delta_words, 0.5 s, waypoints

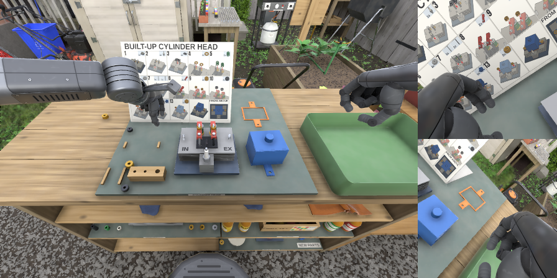R 324 248 298, 1 100 0, -26 0 97, 9, tips 17 29 107, 18 64 108, 6 44 74, -10 40 66, -21 39 59. L -171 370 443, -2 100 3, 2 3 -100, 35, tips 15 -22 124, 24 -71 125, 6 -72 125, -10 -40 66, -22 -39 59. Base. Head 0 45. Camera 495, 0 73 68, 100 0 0

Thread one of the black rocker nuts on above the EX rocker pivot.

R left 1 close 1t500500500i500500500m500500500r500500500l500500500 L left 88 down 25 away 30 tipnear 1 ccw 36 tipright 1 close 6t500497500i500502500m500501500r500500500l501500500 B500500500
